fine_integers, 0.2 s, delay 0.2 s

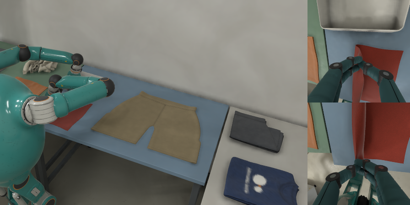R 293 32 887, -4 28 -96, 18 -94 -28, 0, tips 0 -4 144, 12 -2 144, -12 2 145. L 527 75 885, -5 19 -98, 18 -96 -20, 0, tips 0 7 145, 12 0 145, -12 -4 146. Base. Camera -710 -1133 2093, 71 36 -60, 51 -85 9
29289,3216,88728,-28425,-2602,245,0,0,-381,14390,1151,-180,14392,-1152,200,14506,52716,7470,88540,-29298,-2711,413,0,0,727,14463,1152,14,14496,-1152,-422,14629,0,0,0

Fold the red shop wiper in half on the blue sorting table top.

29791,273,87295,-27111,-2467,469,0,0,2180,12653,1151,-1779,13426,-1151,-1777,13344,53306,4570,87134,-28479,-2536,398,48,0,-2095,12648,1151,1945,13270,-1151,1929,13292,12,-13,1
